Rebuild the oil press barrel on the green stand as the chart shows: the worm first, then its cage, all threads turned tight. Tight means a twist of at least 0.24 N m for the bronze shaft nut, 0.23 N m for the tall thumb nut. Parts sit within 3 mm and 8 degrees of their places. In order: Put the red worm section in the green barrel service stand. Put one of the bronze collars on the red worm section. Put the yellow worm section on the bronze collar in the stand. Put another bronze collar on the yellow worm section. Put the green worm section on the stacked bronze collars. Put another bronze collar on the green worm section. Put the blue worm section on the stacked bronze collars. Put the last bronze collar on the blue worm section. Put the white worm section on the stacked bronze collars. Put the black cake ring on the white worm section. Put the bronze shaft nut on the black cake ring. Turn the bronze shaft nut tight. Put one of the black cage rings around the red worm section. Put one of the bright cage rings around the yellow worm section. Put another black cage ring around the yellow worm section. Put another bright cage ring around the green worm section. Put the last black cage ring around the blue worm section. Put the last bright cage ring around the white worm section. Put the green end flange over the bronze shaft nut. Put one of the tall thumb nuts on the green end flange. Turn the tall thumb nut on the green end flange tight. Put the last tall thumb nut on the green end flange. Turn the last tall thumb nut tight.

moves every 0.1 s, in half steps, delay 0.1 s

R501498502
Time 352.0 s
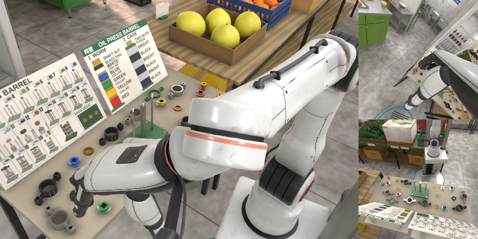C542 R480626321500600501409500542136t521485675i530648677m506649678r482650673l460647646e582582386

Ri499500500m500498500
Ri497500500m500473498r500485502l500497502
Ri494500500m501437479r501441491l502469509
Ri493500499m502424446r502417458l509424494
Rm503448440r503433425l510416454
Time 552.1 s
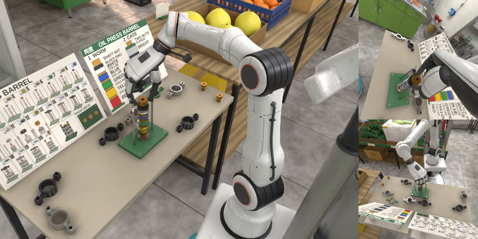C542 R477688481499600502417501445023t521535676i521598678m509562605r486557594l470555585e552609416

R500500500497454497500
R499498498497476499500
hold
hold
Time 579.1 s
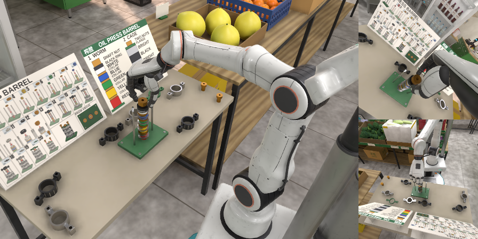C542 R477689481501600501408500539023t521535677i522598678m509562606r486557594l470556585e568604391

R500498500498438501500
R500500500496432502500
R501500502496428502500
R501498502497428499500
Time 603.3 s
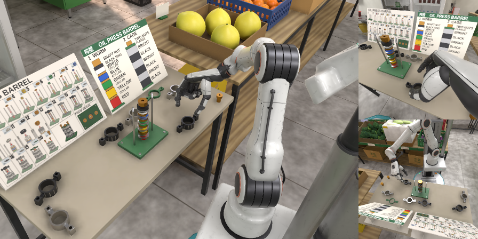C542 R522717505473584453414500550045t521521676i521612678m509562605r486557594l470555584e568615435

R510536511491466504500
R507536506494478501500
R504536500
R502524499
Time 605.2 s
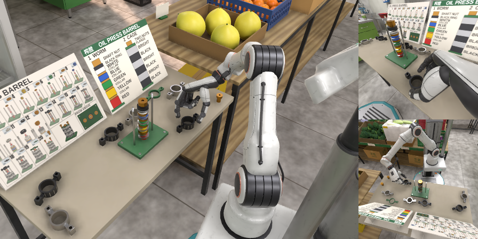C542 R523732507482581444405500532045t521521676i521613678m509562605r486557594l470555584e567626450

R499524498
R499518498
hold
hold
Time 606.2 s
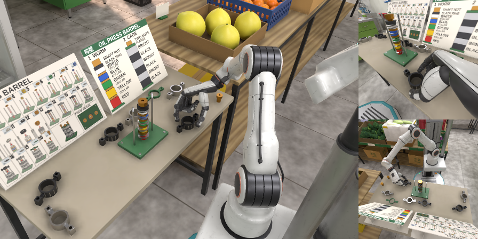C542 R523736507481581444405500531045t521521676i521612678m509562605r486557594l470555584e567627451

Rt500506500i500495500
Rt500504500i500495500
Rt500499500i500495500
Ri500495500
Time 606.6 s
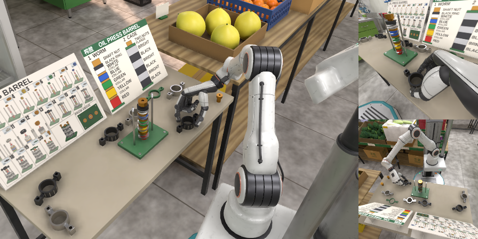C542 R523736507481581444405500531035t521527677i521605678m509562605r486557594l470555584e567627451

Ri500495500
Rt500501500i500499500
Rt501512499i501490498m500500498r500500498l500500499
Rt501522496i502480495m500499495r500500496l501500496
Rt502528494i503473493r500500496
Rm500500495r500500496l501501496
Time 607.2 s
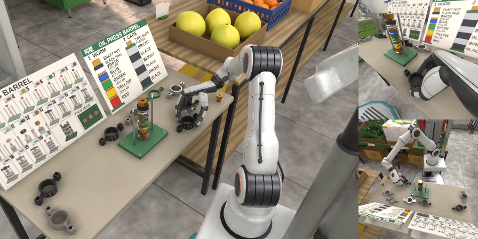C542 R523736507481581444405500531031t522529676i522601678m509561602r486557591l470556582e567627451

Rt502527494i504473493m500500495r500500496l501501496
Rm500500496r500500496
Rm500500496r500501496l500501497
Rm500500496r500501496l500501497
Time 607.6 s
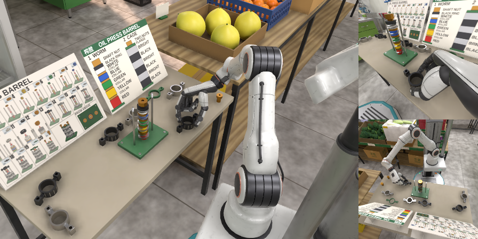C542 R523736507481581444405500531031t521529676i522601678m509561596r486557586l470557577e567627451

Rm500500496r499501496l500501497
R499488498m500501496r499501497l500501497
R499472498
R496452495m500502498r500502498l500501499
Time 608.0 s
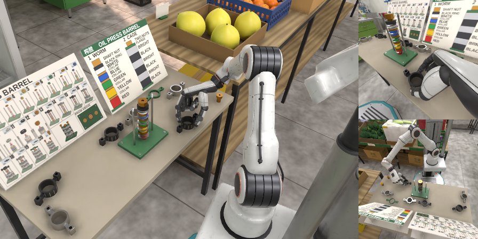C542 R523735507482581444405500531031t520529676i522601678m509562590r486558581l469558573e567626450

R491434491
R482420480500498500500
R470412468500496500500t504527494r499502499
R460408457498494501500
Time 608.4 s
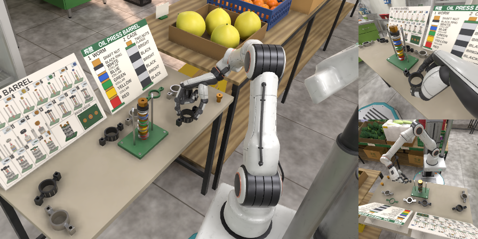C542 R521723505482581445405500531032t520529676i522601678m509564589r486560580l469559573e566621444

R456408452
R453412451497496499500
R452410449497494499500
R450410450
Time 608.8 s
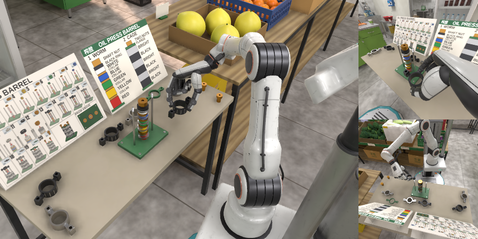C542 R511704495484581444404500528032t520529676i523601678m509564589r485561580l469559573e563614431

R447412452498496501500
R438420456498496501500t505527494i502473493
R423432463499496503500
R416454475499496503500
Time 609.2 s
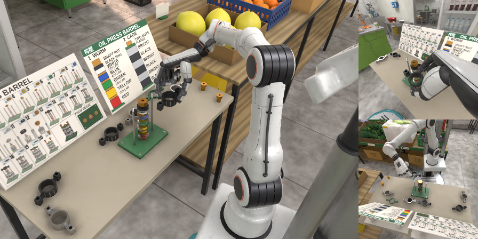C542 R497684485486581444403501524032t521529676i521601678m509564589r485561580l469559573e560609418

R416476486498496501500
R428492496
R445500501
R468502502
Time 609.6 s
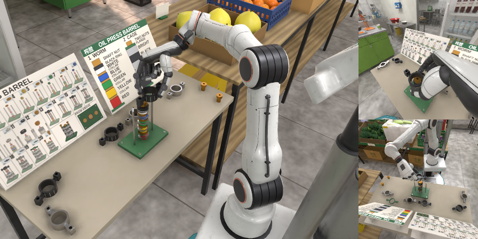C542 R480680483488581443402501521032t522529676i521601678m509564589r485561580l469559573e556610421

R485500500
R496498500
hold
R502498499501500502500
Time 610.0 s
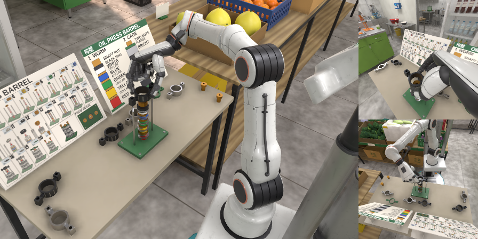C542 R477680483488581443402501522032t522529676i521601678m509564589r485561580l469559573e555610422

hold
hold
R502502499498500501500
R502508499
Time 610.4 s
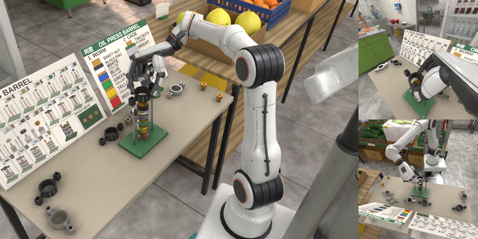C542 R477680483487581443402500522032t522529676i521601678m509564589r485561580l469559573e555610422

R502510499499498503500
R502508499
R502510499500500500500
R502514499
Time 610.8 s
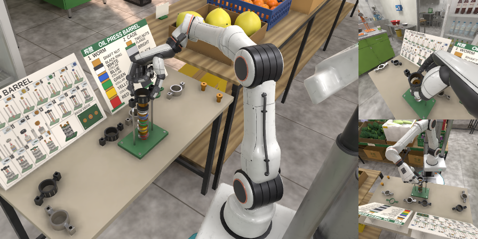C542 R477683483487580442402499521032t522529676i521601678m509564589r485561580l469559573e555611423

R499514498
R499512498t502527494
R502506499
hold
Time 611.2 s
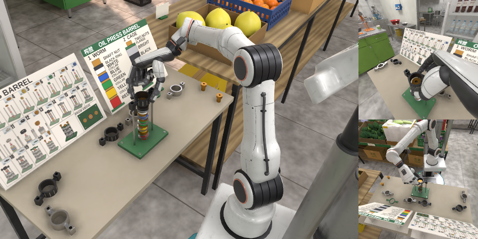C542 R477686483487580442402499521032t521529676i521601678m509564589r485561580l469559573e554611424

hold
R501496497
hold
hold
R502504499
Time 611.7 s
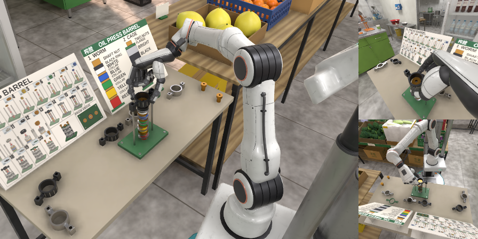C542 R477686483487580442402499521032t521529676i521601678m509564589r485561580l469559573e554611424

R501510497499500498500
R501514497
R500512500
R502512499
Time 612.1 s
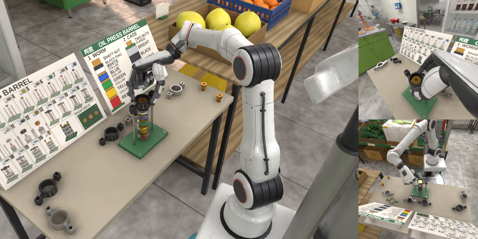C542 R477690483487580442402500521032t521529676i521601678m509564589r485561580l469559573e554611425

R502512499
hold
hold
hold
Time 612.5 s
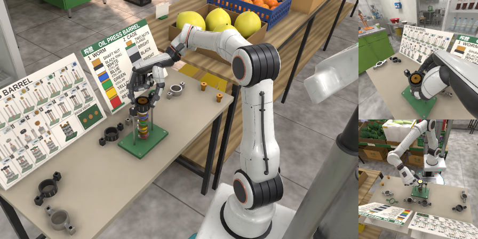C542 R477692483487580442402500521032t521529676i521601678m509564589r485561580l469559573e554612425

hold
R501514497
R501532497
R502550499
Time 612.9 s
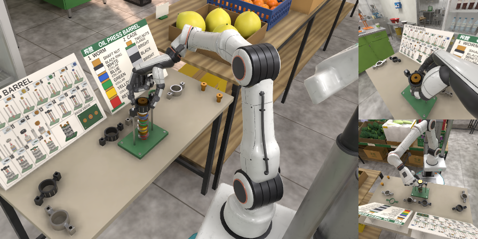C542 R477695483488580442402500521032t521529676i521601678m509564589r485561580l469559573e553612426

R500560500
R502574499
R501582497
R502582499
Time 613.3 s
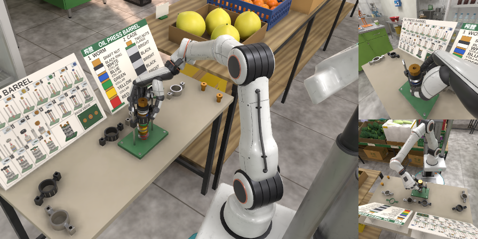C542 R477711483488580441402500521032t521529676i521601678m509564589r485561580l469559573e551615431

R500576500
R499566498
R501552497
R501538497
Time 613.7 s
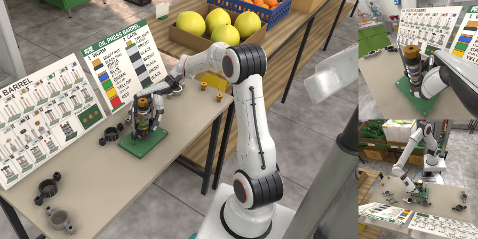C542 R477726483487580441402500521032t521529676i521601678m509564589r485561580l469559573e549619438

R499528498
R499520498
R501514497
R501506497
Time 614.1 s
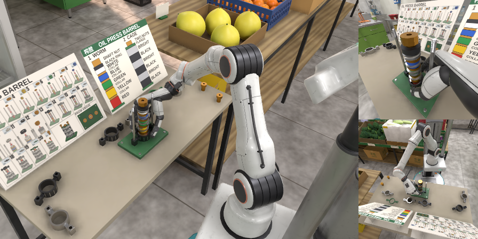C542 R477732483487580441402500522032t521529676i521601678m509564589r485561580l469559573e548621440

R499500498502500499500
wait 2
R501500497t501521496i503480496
Rt500507499i501493499
Rt500499500i500501500
Rt500499500i500501500
Rt500498500i500501500
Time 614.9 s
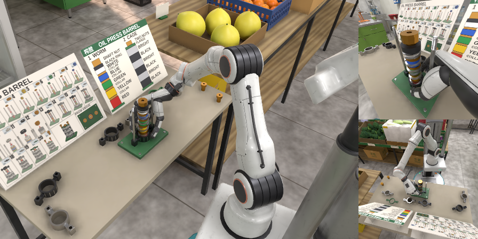C542 R477732483487580442402500522036t521527676i521603678m509564589r485561580l469559573e548621440

Rt500498500i500502500
Rt500495500i500506500m500499502r500499502l500499502
Rt500491500i500509500m500499508r500500505l500500504
R499498498t501492500i501507500m500499508r500498505l500498504
Rt501494500i501503500m500500509r500497509l502496505
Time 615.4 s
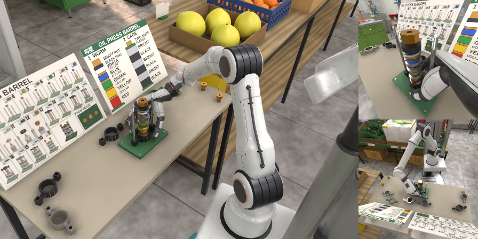C542 R477732483487580442402500522047t521518676i521612678m509562596r485560584l468558576e548621440

R501494497m500500508r500498507l501497505
R501476497t500499500m500500506r500499507l501500503
R502454499t500501500m500500504r500500503l501500502
R500430500t500502500r500500502l501500503
